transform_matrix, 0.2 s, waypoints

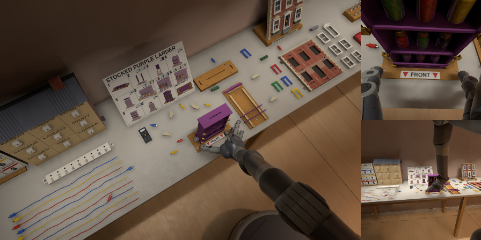R 723 -79 68, 67 -15 -72, -21 -98 1, 152, tips 0 -90 176, 30 122 159, 0 89 178, -30 122 160. Base. Camera 545 342 1300, 28 -26 -92, -68 -74 0
matrix: 0.707 -0.213 0.675 0.723 -0.149 -0.977 -0.152 -0.079 0.692 0.007 -0.722 0.068; gripper: 0.152; thumb: 0.000 -0.090 0.176; index: 0.030 0.122 0.159; middle: 0.000 0.089 0.178; ring: -0.030 0.122 0.160
base: 0.000 0.000 0.000

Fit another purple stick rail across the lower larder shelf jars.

matrix: 0.749 -0.213 0.628 0.716 -0.164 -0.977 -0.136 -0.081 0.643 -0.001 -0.766 0.073; thumb: 0.000 -0.091 0.176; index: 0.030 0.126 0.155; ring: -0.030 0.126 0.155
